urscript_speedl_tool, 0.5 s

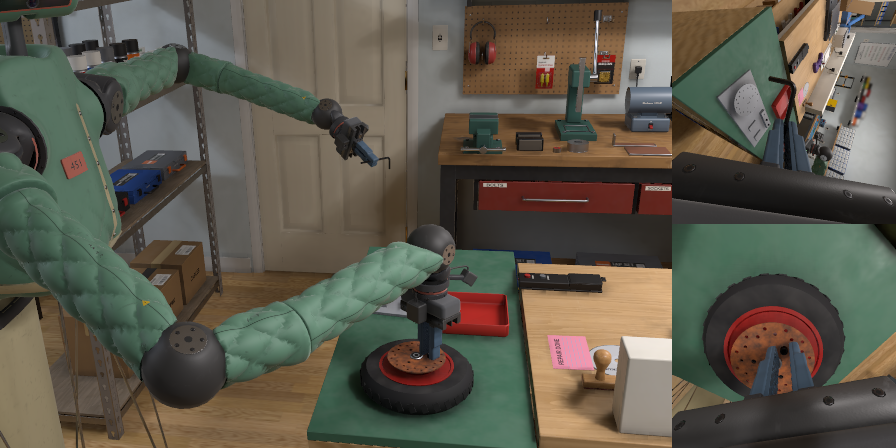R 150 727 1178, 0 100 -1, 62 -1 -78, 15. L 78 557 1872, 58 48 -66, 25 -87 -42, 4. Base. Camera 809, -1 37 93, 100 4 0

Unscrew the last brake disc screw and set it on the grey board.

speedl(in_tool([-0.001, 0.000, 0.001, 0.00, 0.00, 0.00]), a=5) # right
rq_move(249) # right
speedl(in_tool([0.000, 0.000, 0.000, 0.00, 0.00, 0.00]), a=5) # left
rq_move(255) # left
set_base([0.000, 0.000, 0.000])
